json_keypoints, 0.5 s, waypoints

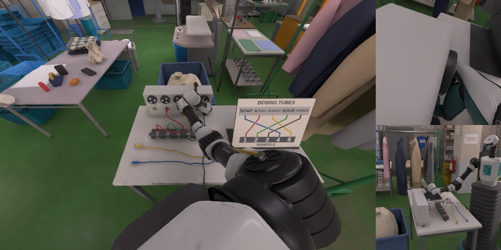R 520 -508 884, 36 -13 -92, -62 -77 -14, 15, tips 17 26 106, 17 68 108, 6 44 71, -10 41 61, -22 40 57. Base. Head -35 50. Camera 59 -49 1506, 52 -37 -77, -58 -81 0
{"arm": {"points": [476.1, -492.7, 995.0, 530.7, -494.3, 886.7, 509.0, -521.6, 881.9], "thumb": [17.0, 26.1, 106.5], "index": [17.5, 68.2, 107.8], "middle": [6.2, 44.3, 71.5], "ring": [-10.2, 41.1, 60.9], "little": [-21.7, 39.8, 56.6]}, "base": [0.0, 0.0, 0.000], "head": [-0.618, 0.873]}

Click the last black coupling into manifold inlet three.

{"arm": {"points": [469.6, -489.7, 1007.9, 524.1, -491.8, 899.6, 502.9, -518.4, 894.9], "thumb": [17.2, 26.2, 106.4], "index": [17.2, 67.1, 107.6], "middle": [6.2, 43.5, 74.4], "ring": [-10.1, 41.1, 64.3], "little": [-20.9, 39.5, 58.9]}, "base": [0.1, -0.1, 0.000]}
